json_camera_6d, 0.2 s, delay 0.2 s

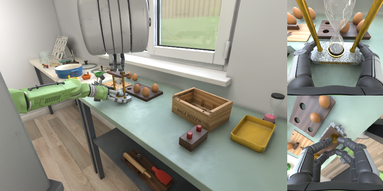R -127 -131 780, 4 90 43, -10 44 -89, 9, tips 18 -13 145, 18 12 145, -18 6 143, -18 -6 143. L -145 -6 872, 68 9 73, 68 29 -67, 103, tips 18 64 148, 18 -55 151, -18 -73 146, -18 79 144. Base. Camera 390, -4 -90 -43
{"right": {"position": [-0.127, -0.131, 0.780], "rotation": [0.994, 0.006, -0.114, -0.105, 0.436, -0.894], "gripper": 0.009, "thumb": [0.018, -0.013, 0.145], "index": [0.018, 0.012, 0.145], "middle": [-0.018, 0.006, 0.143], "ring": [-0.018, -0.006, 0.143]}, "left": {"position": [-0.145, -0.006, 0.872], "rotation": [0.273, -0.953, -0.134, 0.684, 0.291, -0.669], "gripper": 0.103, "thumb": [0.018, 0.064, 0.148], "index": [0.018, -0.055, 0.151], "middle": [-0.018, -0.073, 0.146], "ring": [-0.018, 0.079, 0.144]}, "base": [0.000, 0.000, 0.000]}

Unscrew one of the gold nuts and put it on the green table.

{"right": {"position": [-0.119, -0.120, 0.767], "rotation": [0.664, -0.346, 0.663, 0.747, 0.259, -0.612], "gripper": 0.000, "thumb": [0.018, -0.004, 0.142], "index": [0.018, 0.000, 0.140], "middle": [-0.018, 0.000, 0.140], "ring": [-0.018, 0.000, 0.140]}, "left": {"position": [-0.145, -0.007, 0.872], "rotation": [0.269, -0.954, -0.131, 0.685, 0.285, -0.671], "gripper": 0.088, "thumb": [0.018, 0.064, 0.149], "index": [0.018, -0.045, 0.152], "middle": [-0.018, -0.055, 0.151], "ring": [-0.018, 0.053, 0.152]}, "base": [0.000, 0.000, 0.000]}
